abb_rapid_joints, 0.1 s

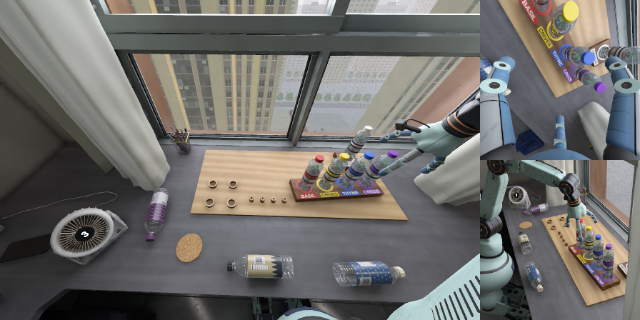R joints 41 9 91 19 65 7, 405 -283 314, 22 5 -98, 57 -82 9, 142, tips 0 -82 147, 71 41 146, -70 41 146. Torso joints 204. Base. Camera 55 212 691, 67 1 -74, 2 -100 0
MoveAbsJ [41.5,9.4,91.3,18.9,64.9,6.8], vmax, fine, tool0;
g_MoveTo 142.1;
Set_thumb [0.0,-82.0,146.5];
Set_index [71.0,40.8,146.4];
Set_middle [-70.3,40.5,146.4];
Set_torso [204.2];
Set_base [0.0,0.0,0.0];

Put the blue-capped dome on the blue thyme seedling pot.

Stop;
